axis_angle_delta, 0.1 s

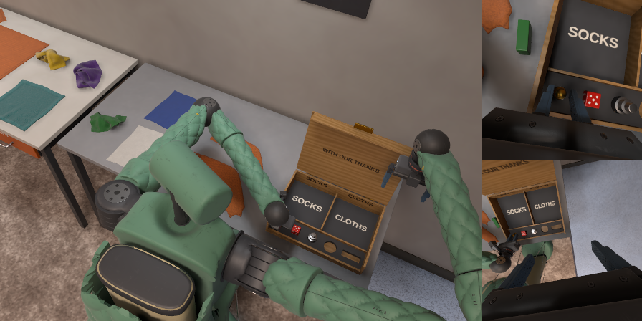R 466 -543 1256, 0 0 -100, 0 -100 0, 110. L 448 -200 850, 46 -2 -89, -5 -100 0, 30. Base. Camera -404 -351 2258, 58 24 -78, 42 -91 4

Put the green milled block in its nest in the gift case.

right position: 0.0 0.0 0.0; rotation: -0.61 -0.78 0.08 0.1
left position: 0.1 0.1 1.7
base: 0.0 0.0 0.0
